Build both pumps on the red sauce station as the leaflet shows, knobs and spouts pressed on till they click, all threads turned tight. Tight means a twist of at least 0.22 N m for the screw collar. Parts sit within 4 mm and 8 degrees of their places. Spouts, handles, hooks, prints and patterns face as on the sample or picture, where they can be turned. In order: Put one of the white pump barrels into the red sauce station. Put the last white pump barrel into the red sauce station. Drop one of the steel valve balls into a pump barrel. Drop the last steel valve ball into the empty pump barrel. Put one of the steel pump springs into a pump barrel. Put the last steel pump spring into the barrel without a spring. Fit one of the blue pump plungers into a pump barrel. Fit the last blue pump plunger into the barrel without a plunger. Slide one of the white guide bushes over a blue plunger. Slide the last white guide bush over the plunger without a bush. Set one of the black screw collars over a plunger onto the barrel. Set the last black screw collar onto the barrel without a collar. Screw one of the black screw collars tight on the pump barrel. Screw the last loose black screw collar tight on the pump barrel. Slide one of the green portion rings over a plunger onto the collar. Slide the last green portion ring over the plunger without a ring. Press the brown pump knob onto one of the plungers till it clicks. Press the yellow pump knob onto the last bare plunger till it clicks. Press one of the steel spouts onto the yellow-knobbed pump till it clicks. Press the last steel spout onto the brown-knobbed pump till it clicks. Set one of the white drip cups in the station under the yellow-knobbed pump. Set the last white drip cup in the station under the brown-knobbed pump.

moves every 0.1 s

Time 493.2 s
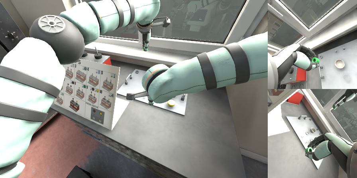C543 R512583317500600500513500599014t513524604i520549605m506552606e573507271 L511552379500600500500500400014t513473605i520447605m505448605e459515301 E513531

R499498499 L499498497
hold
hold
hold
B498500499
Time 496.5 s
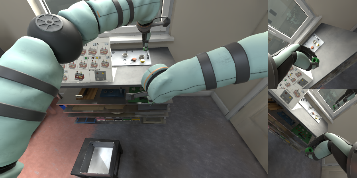C543 R511583317499600500513500599014t513524604i520549605m506552606e572507270 L510551378500600500500500400014t513473605i520447605m505448605e457515300 E513531

B479534475
Lt500487496i498509497m501505498 B477539471
B474544467
B471548464
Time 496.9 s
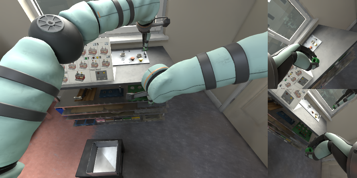C543 R512583317500600500513500599014t513524604i520549605m506552606e571507269 L511551379500600500500500400014t512474605i520447605m505447605e456515301 E513531

B469552462
B467554460
Lt502491497i499506498m499503499 B466557458
B465560456
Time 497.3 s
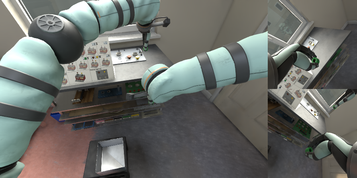C543 R512583317500600500513500599014t513524604i520549605m506552606e573507271 L511551379500600500500500400014t511474604i520447605m506447605e458515302 E513531

Lt503490497 B464561455
B464561455
B465560455
B465560456
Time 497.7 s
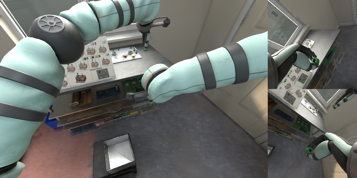C543 R512583317500600500513500599014t513524604i520549605m506552606e571507268 L511551379500600500500500400014t512474604i520447605m505447605e457515301 E513531

B466558457
B467556459
Lt502489497i499507498m500504499 B468553461
R500499499 B470549464
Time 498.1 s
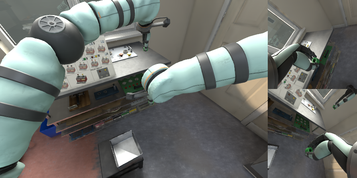C543 R512583318500600500513500599014t513524604i520549605m506552606e571507269 L511552379500600500500500400014t512474604i520447605m505447605e457516301 E513531

B473545466
Lt502488497m500504498 B476541470
Li498508498 B478536473
B481530477
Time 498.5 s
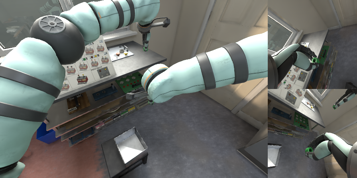C543 R512583318500600500513500599014t513524604i520549605m506552606e573507271 L511552379500600500500500400014t512474604i520447605m505448605e459516302 E513531

B485524482
Lt502487496 B488519486
B492513490
B496506495
